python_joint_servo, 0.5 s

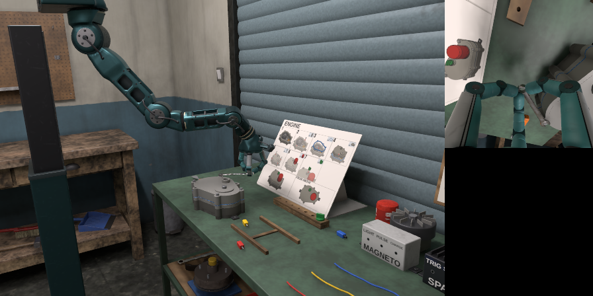R joints 26 31 62 15 -56 159, 574 -211 94, 1 4 -100, -99 16 0, 9, tips 0 -11 136, 18 10 136, -6 3 136. Torso joints 833. Base. Camera -107 -1333 520, 43 87 -24, 89 -46 -5
arm.servo_j([0.460, 0.549, 1.079, 0.268, -0.976, 2.782])
arm.gripper.move(0.009)
arm.move_thumb(0.000, -0.011, 0.136)
arm.move_index(0.018, 0.010, 0.136)
arm.move_middle(-0.006, 0.003, 0.136)
torso.move(0.833)
base.move(0.000, 0.000, 0.000)

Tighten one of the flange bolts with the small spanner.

arm.servo_j([0.472, 0.528, 1.114, 0.217, -0.972, 2.869])
arm.gripper.move(0.000)
arm.move_thumb(0.001, -0.002, 0.129)
arm.move_index(-0.005, 0.003, 0.119)
arm.move_middle(0.011, 0.000, 0.122)
